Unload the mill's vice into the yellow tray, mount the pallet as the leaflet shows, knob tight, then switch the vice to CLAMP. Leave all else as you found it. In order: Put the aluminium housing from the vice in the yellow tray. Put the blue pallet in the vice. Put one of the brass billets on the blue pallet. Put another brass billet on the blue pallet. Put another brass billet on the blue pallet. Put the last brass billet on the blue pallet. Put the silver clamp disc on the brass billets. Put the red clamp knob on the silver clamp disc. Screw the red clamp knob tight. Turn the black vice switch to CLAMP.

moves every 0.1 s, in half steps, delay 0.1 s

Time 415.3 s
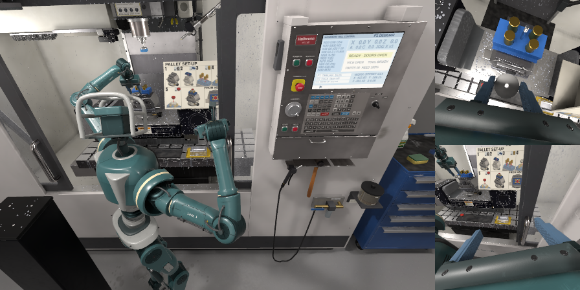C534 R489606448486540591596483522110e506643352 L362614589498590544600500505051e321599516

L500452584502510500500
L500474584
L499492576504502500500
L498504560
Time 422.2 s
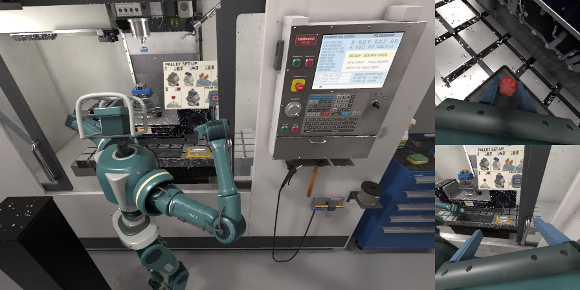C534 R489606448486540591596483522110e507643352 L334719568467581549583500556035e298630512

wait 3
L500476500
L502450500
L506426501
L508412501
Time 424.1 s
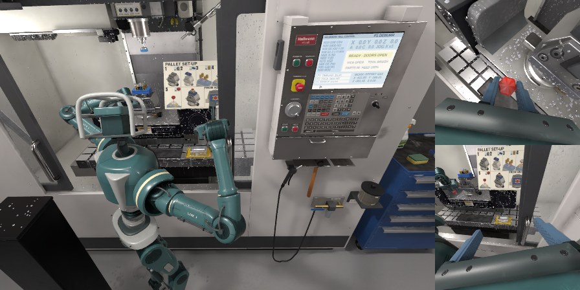C534 R489606448486540591596483522110e507643352 L349644574470581551587500550035e303614507

L533404535502504500500e546450520
L530406539500504498500e550450519
L532406543500504498500
L532410547502504500500
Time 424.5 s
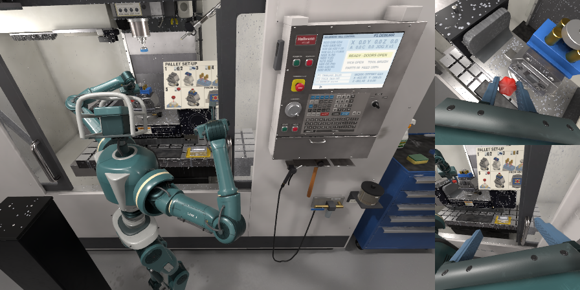C534 R489606448486540591596483522110e506643352 L356624582472581551588500548035e314602511

L529416555502504500500e566460524
L524424565e569470531
L515440578502498500500
L508456585504492500500
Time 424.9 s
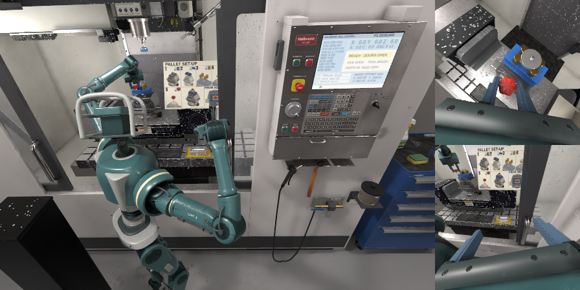C534 R489606448486540591596483522110e506643352 L361608596472582551588501547035e331594518

L500476580504482500500
L495494574502472500500
L494506560502472500500
L496510544504476502500
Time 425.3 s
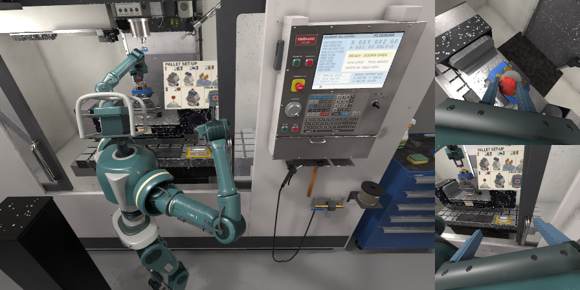C534 R489606448486540591596483522110e506643352 L361605611465582546579500561035e349594527

L496506522
L497502506
L496498500500498500500
hold
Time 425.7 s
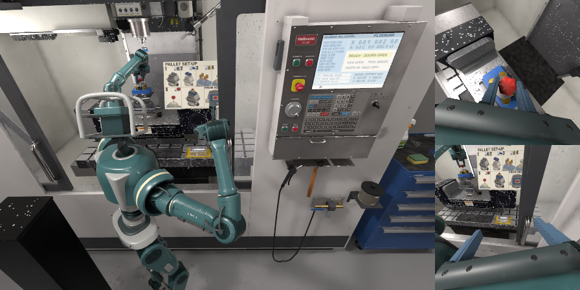C534 R489606448486540591596483522110e507643352 L360606614461581544575500566035e353595529

hold
L502506500
L502508498
L500510498
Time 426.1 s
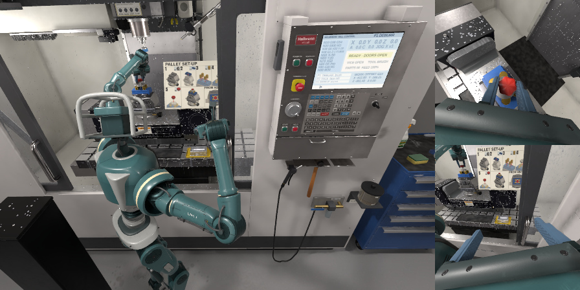C534 R489606448486540591596483522110e507643352 L361607614461581544575500566035e353595529

L500508500
hold
hold
L500504500500516498500
L500504502500532498500
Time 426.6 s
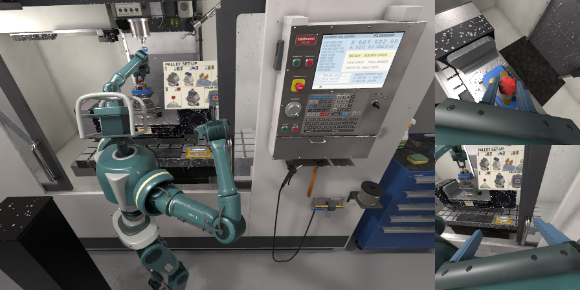C534 R489606448486540591596483522110e506643352 L361608614461581544576500565035e350595528

L500504502500538500500
L500504502498538500500
L500504500498538500500
L500504500498538500500
